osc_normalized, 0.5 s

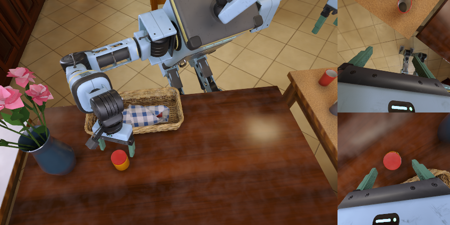R 437 -563 98, 14 -13 -98, -64 -77 1, 96. L 386 365 252, 0 0 -100, 0 -100 0, 110. Base. Camera 789 -528 760, -51 24 -83, 44 90 -2

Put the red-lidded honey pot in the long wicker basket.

[0.073, -0.051, -0.348, 0.147, 0.160, 0.000, -0.46, 0.000, 0.000, 0.000, 0.000, 0.000, 0.000, -1.00, 0.000, 0.000, 0.000]
